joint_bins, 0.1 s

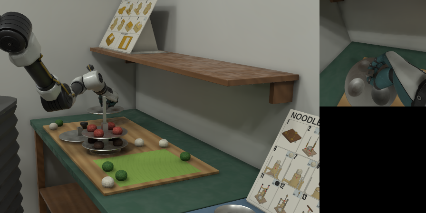R joints 37 14 59 -8 -47 78, 687 -402 112, 57 27 -78, 43 -90 0, 15, tips 15 30 124, 25 60 126, 5 61 125, -10 40 58, -21 40 52. Torso joints 388. Base. Camera -1296 -576 540, 98 -4 -22, -4 -100 1

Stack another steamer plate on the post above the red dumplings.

124 130 146 133 114 124 1 129 128 128 128 128 128 128 128 128 128 128 128 128 129 127 128 128 128 128
